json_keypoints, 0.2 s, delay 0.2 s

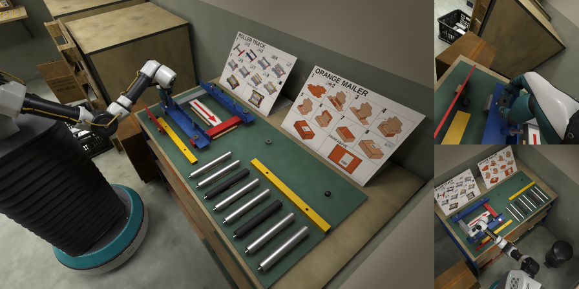R 567 -264 78, 0 3 -100, 50 86 3, 19, tips 15 30 124, 24 66 125, 6 63 125, -10 43 56, -22 42 51. Base. Camera -34 -1068 757, 53 43 -73, 58 -81 -6
{"arm": {"points": [567.1, -267.7, 197.6, 557.6, -281.1, 77.1, 577.4, -247.1, 78.2], "thumb": [14.7, 30.2, 124.1], "index": [23.6, 66.4, 125.3], "middle": [5.7, 62.6, 125.1], "ring": [-9.8, 42.6, 55.7], "little": [-22.0, 41.8, 51.0]}, "base": [0.0, 0.0, 0.000]}

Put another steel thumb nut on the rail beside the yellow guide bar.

{"arm": {"points": [566.7, -268.0, 192.8, 560.3, -273.8, 72.4, 572.9, -252.4, 73.3], "thumb": [15.4, 41.0, 121.2], "index": [22.9, 61.5, 124.2], "middle": [5.6, 57.5, 123.2], "ring": [-9.9, 42.5, 55.6], "little": [-21.5, 41.1, 51.3]}}
